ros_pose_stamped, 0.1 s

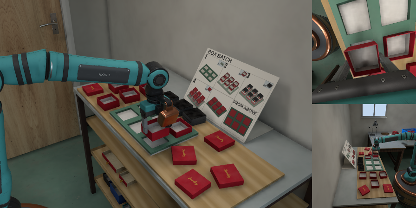R 688 12 93, 0 0 -100, 97 23 0, 81. Camera 348 -932 780, 30 81 -50, 94 -34 0
pose: {position: {x: 0.6884, y: 0.0116, z: 0.0931}, orientation: {x: -0.619, y: -0.785, z: 0.001, w: 0.001}}
gripper: {position: 0.0813}

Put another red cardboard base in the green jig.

pose: {position: {x: 0.6885, y: 0.0114, z: 0.0658}, orientation: {x: -0.619, y: -0.785, z: 0.001, w: 0.001}}
gripper: {position: 0.0795}
